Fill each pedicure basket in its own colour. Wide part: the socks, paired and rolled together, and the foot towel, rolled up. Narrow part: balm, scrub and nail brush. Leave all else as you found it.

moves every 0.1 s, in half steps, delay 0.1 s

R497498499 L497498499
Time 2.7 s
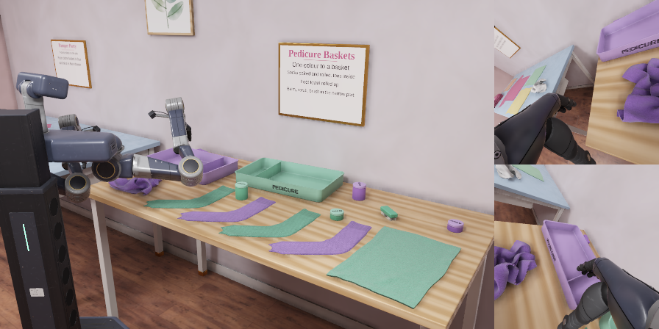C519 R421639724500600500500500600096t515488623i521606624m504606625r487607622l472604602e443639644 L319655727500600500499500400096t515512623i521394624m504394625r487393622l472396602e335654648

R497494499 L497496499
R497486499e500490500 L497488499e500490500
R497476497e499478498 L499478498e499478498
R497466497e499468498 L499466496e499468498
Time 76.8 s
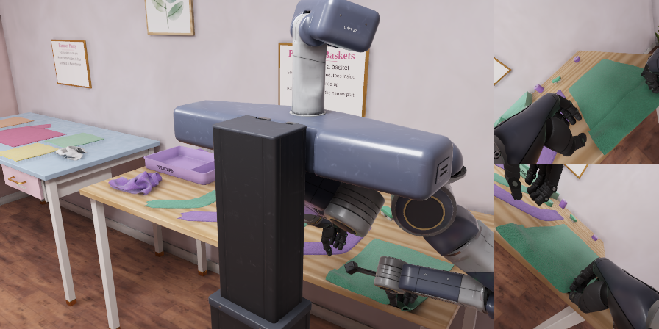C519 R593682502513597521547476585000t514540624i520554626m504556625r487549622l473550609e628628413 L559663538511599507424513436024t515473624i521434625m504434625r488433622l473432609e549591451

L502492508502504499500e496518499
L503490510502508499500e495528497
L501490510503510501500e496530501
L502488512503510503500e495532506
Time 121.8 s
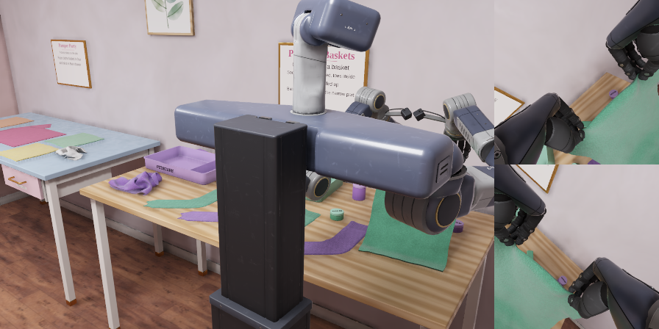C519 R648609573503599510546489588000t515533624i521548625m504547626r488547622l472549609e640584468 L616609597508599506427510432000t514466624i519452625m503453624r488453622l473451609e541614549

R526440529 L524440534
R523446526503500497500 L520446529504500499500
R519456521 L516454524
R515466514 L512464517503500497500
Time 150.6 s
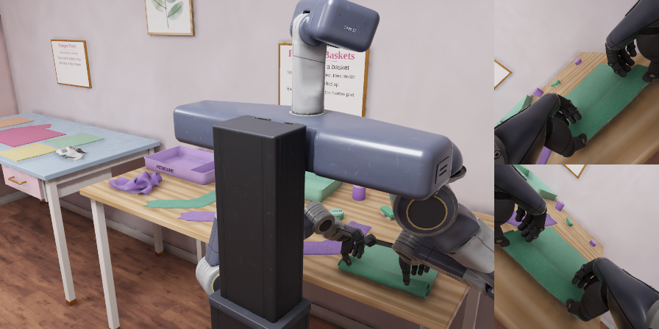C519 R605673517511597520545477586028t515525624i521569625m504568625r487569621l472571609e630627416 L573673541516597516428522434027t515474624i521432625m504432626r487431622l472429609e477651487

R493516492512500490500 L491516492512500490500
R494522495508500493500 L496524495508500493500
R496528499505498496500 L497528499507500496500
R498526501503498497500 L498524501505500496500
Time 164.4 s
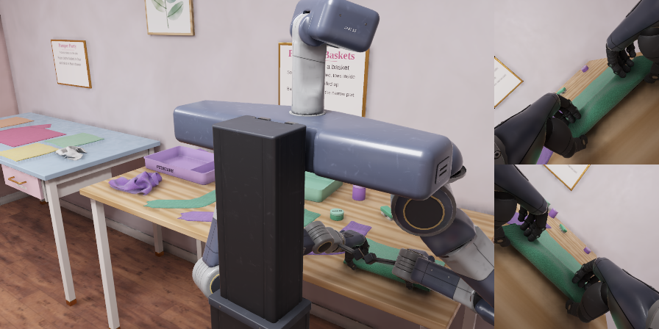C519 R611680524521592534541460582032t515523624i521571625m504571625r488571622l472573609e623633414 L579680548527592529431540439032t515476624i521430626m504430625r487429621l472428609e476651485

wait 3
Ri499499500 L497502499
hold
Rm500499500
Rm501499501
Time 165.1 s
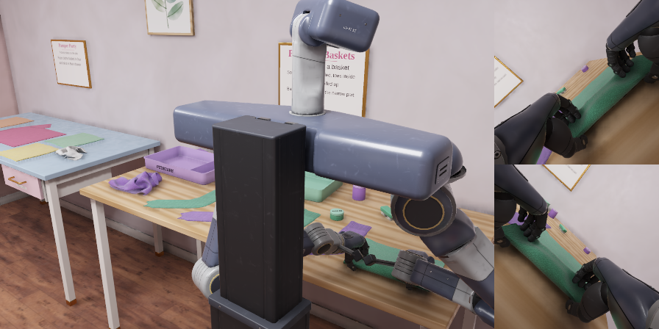C519 R611680524522592534540460582032t515523624i520571625m504571625r488571622l472573609e623634414 L579680548527592529432540439032t515476624i521429626m504429625r487429621l472428609e476651484

R500502500i500499500r499500499 L498502501i500501499
hold
Ri501498500m500499500
Li500501500
hold
Rr501500501 Lm501501500
Rt500504500i500495500m500494499r501497501l500496500 Lt500496500i500503500m500504500r500504500l500504500
Rr501496501l500495500 Li500504500m500505500r500505500l500505500
Rt500504500i500495500m500494500r500495500l500495500 Lt500496500m500505500l500505500
Rt500504500i500494500m500495500r500494500l500495500 Lt500496500i500504500m500505500r500505500l500505500
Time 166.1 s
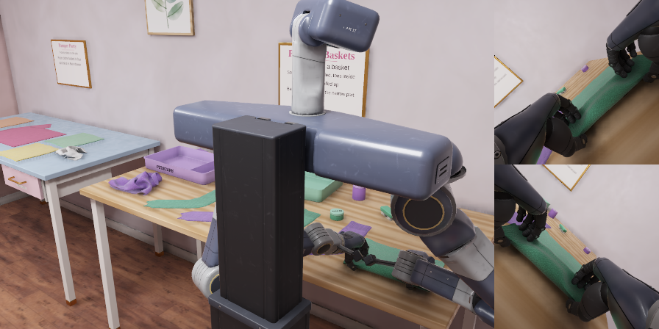C519 R611680524522591534540460582026t515526624i521567626m504567625r488569622l472570609e623634414 L579680548527592529432540439028t515474624i521431625m504431625r487432622l472431609e476651484

Rt500504500i500494500m500495500r500494500l500495500 L500502500i500504500m500505500r500505500l500506500
R497502499i500494500m500494500r500495500l500495500 Lt500496500i500504500m500505500r500505500l500506500
Rt500504500i500493500m500494500r500495500l500495500 Li500504500m500505500r500505500l500506500
Rt500504500i500493499m500494499r500495500l500496500 Lt500496500i500505500m500506500r500505500l500506500
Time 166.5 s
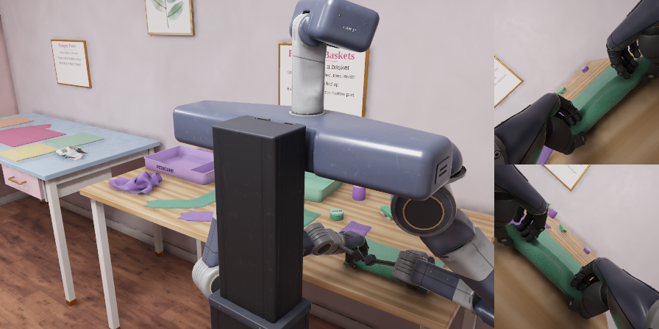C519 R611680524522591534540460582017t515529624i521561626m504562626r488562622l472564609e623634414 L579680548527591530432540439020t515470624i521435625m504436626r487437622l472437609e476651484

Rt500505500i500492499m500493499r500495500l500495500 L497504499t499496500i500505500m500506500r500505500l500506500
Rt500506500i500492499m500493499r500494500l500495500 Lt499495500i500506500m500506500r500506500l501506500
Rt500507499m500498499r500494500l500495500 Lt500494499i500506499m500507499r500506500l501506500
Ri499493499r500494499l500495500 L498504501t500493500i500507500m500502499r500506500l501506500
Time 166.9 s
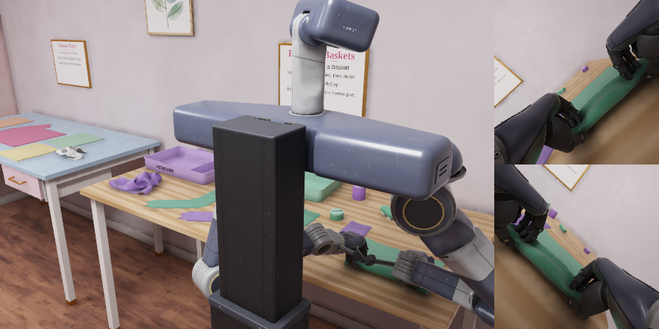C519 R611680524522591534540460582012t515530625i522555626m504559627r488557622l472558609e623634414 L579680548528591530432540439015t515469625i521439626m504440626r487442622l472444610e476651484

Rt500504499i499493498r500493499l501495500 Lt500494499i500507499r500506500l500505500
Rt500510498i499495498m500496499l501495500 Lt500497499i500507500r500507499
Rt501517495i499492497m500494499 Li500508499
Rt502525491i499489495m500493498 Li499508499
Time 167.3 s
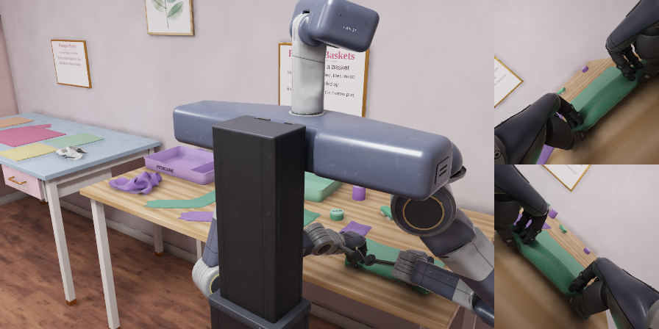C519 R611680524522591534540460582006t516533625i521551626m504558625r487552622l472552609e623634414 L579680548528591530432540439010t516467625i522443626m504441626r487449623l472451610e476651484

Rt502524490i499487494m500492497l500499500 Lt499495499r501501499l500498500
Rt502524490r500496499l500499500 Lt500486497i499508497m500503499
Lt501477493i499511495m500506498
Lt502471489i499514494m500507497r500501500
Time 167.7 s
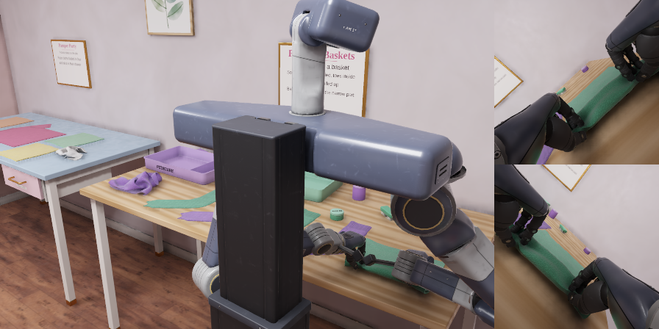C519 R611680524522591534540460582002t517537624i522551625m504556626r487550622l473550609e623634414 L579680548528591530432540439009t516469625i521448626m504442625r487451622l472450610e476651485

Ri497487495m501493497 Lm500507497l500501500
Lt501472489i498513494r500502500l500502500
Lt501472489
Ri499486494m501493497
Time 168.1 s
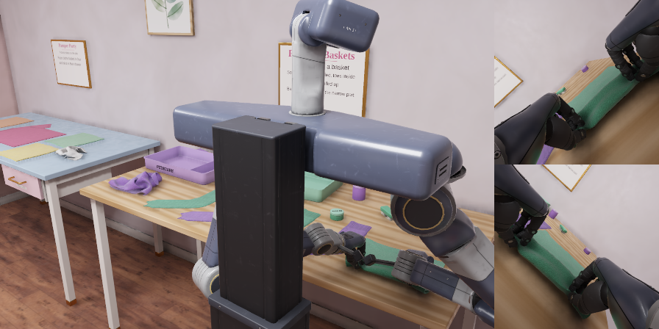C519 R610680524522591534540460582001t516537624i520551626m504555625r487549622l473549609e623634414 L579681548528592529432540439003t517465625i522449626m504445624r487451622l472450610e476651485

Ri500486494
Lm501504499
R503502497
Rm500493497
R502504499
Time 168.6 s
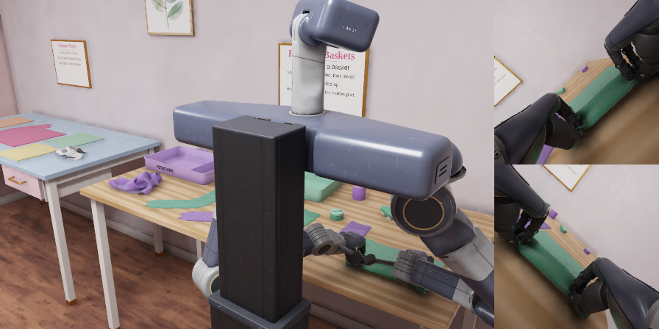C519 R610680524522591534540460582001t516537624i521551626m505555625r487549622l473549609e623634414 L579681548528592529431540439002t515464625i518447626m504446624r487452622l472451610e476651485

hold
R501502497
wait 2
R502502499497500503500 L497500503499500503500
R504498501493500504500 L497496505495498506500
R507494502490502507500 L498492507492498507500
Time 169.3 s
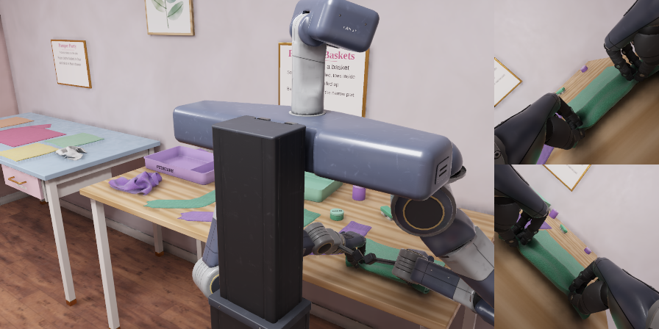C519 R610680524520592533540461583001t516537624i521551626m504555625r487548622l473549609e623633414 L579680548527592528431539439002t515464625i518447626m504446624r487452622l472451610e476651485

R507490502488502508500 L499488509488498508500
R505488503488502508500 L499484509488498510500
R505486503488500508500 L500482506488500510500
R505486503488500510500 L499484504488500510500
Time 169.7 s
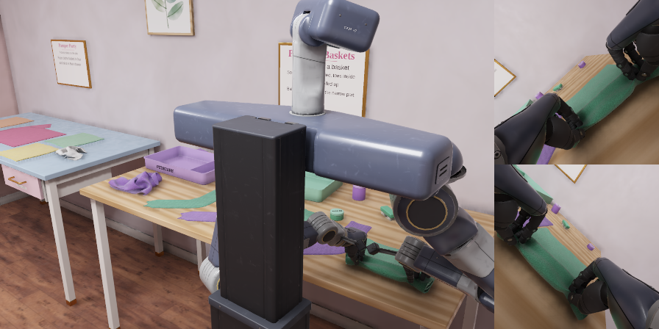C519 R611678524515596525543471585001t516537624i521551626m504554625r487547622l473549609e627631417 L580678549520596521429529436002t515464625i518447626m504446624r487453621l472451610e480653489

R505486503487500511500 L500484506488500510500
R503486503486500509500 L500482506488498510500
R503486503488500508500 L500482506488498510500
R506486505488502508500 L501486508488500510500
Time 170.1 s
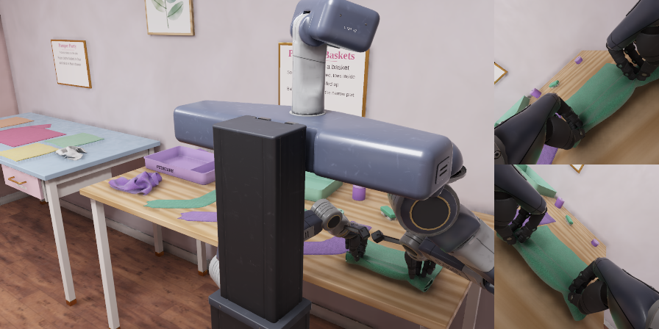C519 R612675525508598516544482588000t516537624i521551626m504554625r487547622l473549609e631627422 L580675550513598512428518433002t515464625i518447626m504446624r487453621l472451610e485654495

R507488508488502508500 L504486511488500508500
R507490510488500508500 L506488513488500508500
R510490512488500510500 L507490515488500510500
R512490511488500510500 L507490515488500510500
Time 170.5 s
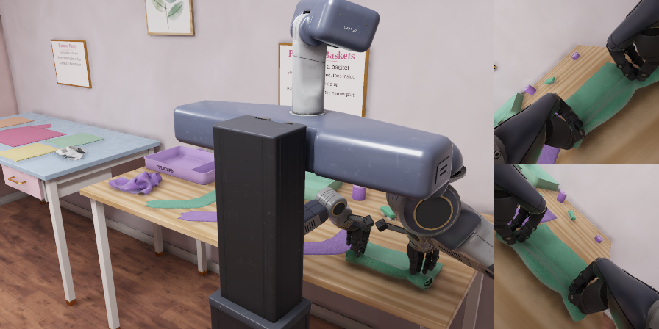C519 R613673527501600507546493589000t516537624i521551626m504553625r487547621l473549609e635624427 L581673551507600503427507432002t515464625i518447626m504446624r487453621l472451610e492655501

R510490512488500508500 L507490515488500510500
R510490512488500508500 L508490512488500510500i502516494
R511490513488500508500 L509490514488498508500
R511490513488500508500 L509490514488498508500
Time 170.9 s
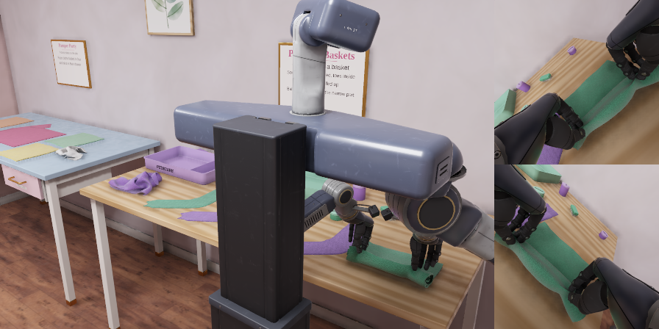C519 R615671529494600498546505589000t516537624i521551626m504553625r487547621l473549609e638620433 L583671554499600494427496432002t516464625i520447626m504446624r487453621l472451610e499654510

R508492512488500510500e512476530 L509490514488500510500
R510496512488500510500 L509494514488502510500i497517493m500505498
R511498513488500508500 L511498513488500508500
R509502516488500508500 L511502515488500508500
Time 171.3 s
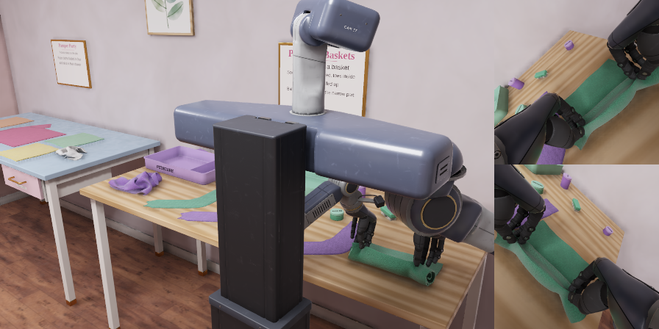C519 R618670532487598488545516588000t516537624i521551626m504553625r487547621l473549609e640615439 L585670557492599485427484433000t516461624i525447627m504446624r487453621l472451610e507652517

R512502517488500510500 L511502515488500508500
R511504515488500510500 L509504516488500508500
R511504515488500508500 L511504515488500510500t502478491
R512506517488500508500 L512506517488500510500
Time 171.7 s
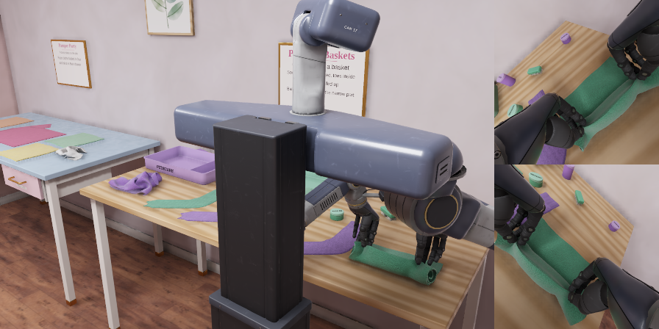C519 R620671535480596479543528586000t516537624i521551626m504553624r487547621l473549609e640613446 L587671560486596476429473435000t515460624i526448626m503446625r487453621l472451610e513649523

R512510517488500510500 L512508517488500508500
R512514517490500507500 L512514517490500507500
R511516515494500506500 L511518515492500507500
R510514512495500504500 L508516512495500504500
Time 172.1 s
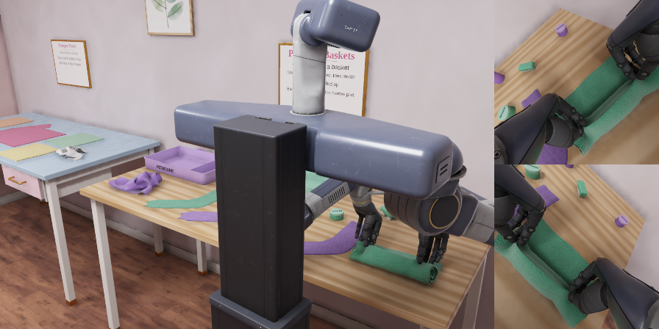C519 R623674539474592471541538583000t516537624i521551626m504553624r487547621l473549609e639612453 L590674564479592468431463438000t515459624i526449626m503445625r487453621l472451610e518646529

R506512506495500504500 L505510509496500501500t503478491
R503506503 L501504504
hold
hold
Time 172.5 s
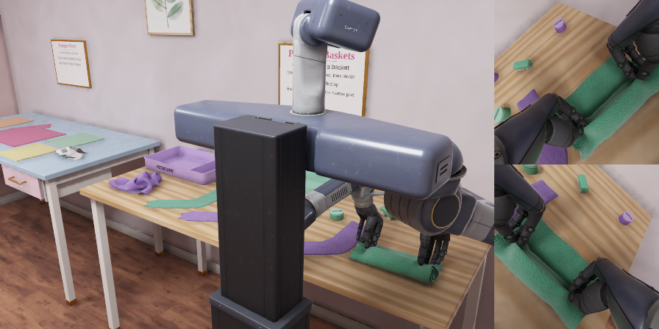C519 R624676541472591469540541582000t516537624i521551626m504553624r487547621l473549609e638612457 L591676565478591465432460439000t515459624i526449626m503445625r487453621l472451610e521644531

hold
Rt501523491 Lm501508497
hold
R496494499t501518493i499491496m500498499r500503501l499503501 L499496498t502487494i496506497m501505498r500497501l499497500
R496488499502500499500t500504497i499503499m500507500r500508500l498508501 L501492497t501502498i497495500m501496499r500492500l498489501
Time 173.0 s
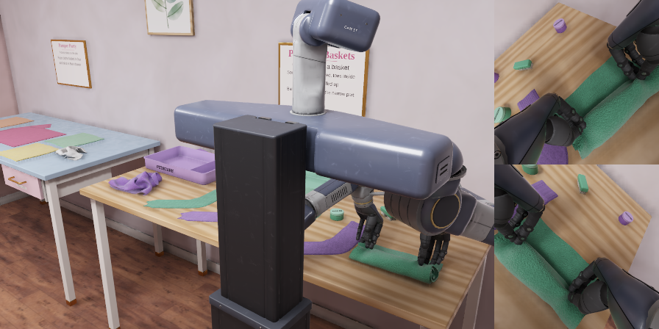C519 R624676541472591469540541582000t516537624i521551626m504553624r487547622l473549609e638612456 L591676565478591465432460439000t515456623i524454624m503444625r487453621l472451610e520644531

Rt499490500i500515500m500513501r500518500l499520501e505490503 L501492497t500516501i498481502m501489500r499481501l498481501
R498494501t499486501i499517500m500514501r499519500l500516500 Lt500520501i499484500m501487500r500484500l501482500
Rt499485501i500516499m500511501r501514500 Lt501519502i499484500m500489500r501491499l502488499
R497498499t500492500i500507499r501508500l501507499 Lt500509501i499489500m500495500r501493499l502494499
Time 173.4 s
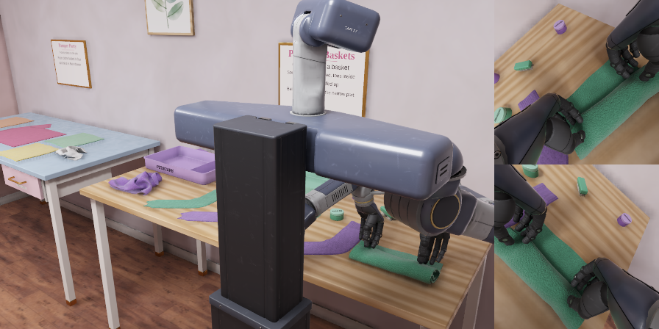C519 R624674541472591470540540582022t515528624i521566626m504566625r487565622l471567610e638611456 L592675565478591466432460439021t515471624i522438625m504432625r487436622l471433610e521644531

Rt500498500i500502500r501503500 Li499491500m500498500r500495500l501497499
Li499493500
Lt500499500m500501500
Ri500499500 Lm500502500
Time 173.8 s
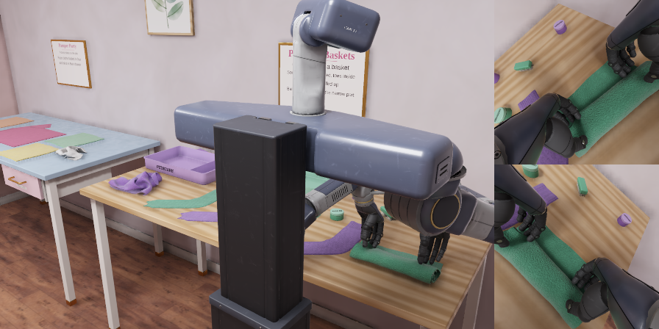C519 R624674541472591470540540582031t515524624i521570625m504569625r488570622l472572609e638611456 L592675565478591465432460439033t515477624i521430625m504428625r488431622l473428609e521644531

Lm500503500
Li500498501
Li500499501m500504500
Li500500501
R497498499501500497500t500499500i500501500m500501500r500501500l500501500 L499498498t500501500i500499500m501502499r500499500l500499500
R497492499503500497500 L499492498504500499500i500499500
R500486500506500494500 L500486500507500496500r500499500
